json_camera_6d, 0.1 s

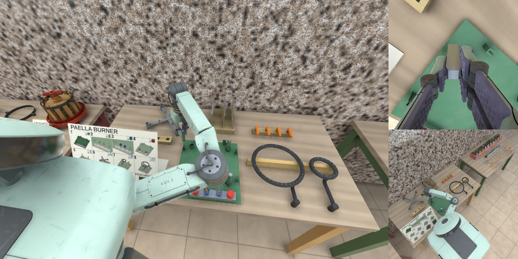R -61 9 902, 3 69 72, 85 -39 35, 15. Base. Camera 785, -3 -70 -72
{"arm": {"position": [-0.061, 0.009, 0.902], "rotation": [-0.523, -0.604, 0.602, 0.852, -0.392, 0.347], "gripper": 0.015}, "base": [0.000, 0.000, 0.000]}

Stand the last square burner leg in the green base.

{"arm": {"position": [-0.023, 0.015, 0.895], "rotation": [-0.595, -0.567, 0.569, 0.803, -0.443, 0.398], "gripper": 0.000}, "base": [0.000, 0.000, 0.000]}
